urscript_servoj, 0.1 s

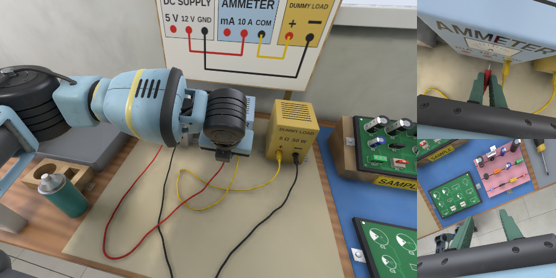R joints -50 78 126 121 105 -115 30, 303 -510 1065, 25 -4 -97, -15 -99 0, 49. L joints 124 23 -95 104 65 -83 85, 558 55 853, 42 1 -91, 2 -100 0, 12. Torso joints 328. Base. Head 14 44. Camera 219 20 1233, 70 17 -69, 24 -97 0
servoj([-0.8643, 1.3528, 2.1905, 2.1123, 1.8354, -2.0066, 0.5281]) # right
rq_move(141) # right
servoj([2.1583, 0.3942, -1.6546, 1.8209, 1.1360, -1.4454, 1.4890]) # left
rq_move(228) # left
set_torso([0.328])
set_base([0.000, 0.000, 0.0000])
set_head([0.2439, 0.7681])

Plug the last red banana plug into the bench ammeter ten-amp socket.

servoj([-0.8677, 1.3483, 2.1829, 2.1174, 1.8329, -1.9982, 0.5271]) # right
servoj([2.1501, 0.4059, -1.6618, 1.8202, 1.1288, -1.4333, 1.4814]) # left
rq_move(255) # left
set_torso([0.331])
set_base([0.000, 0.000, -0.0006])
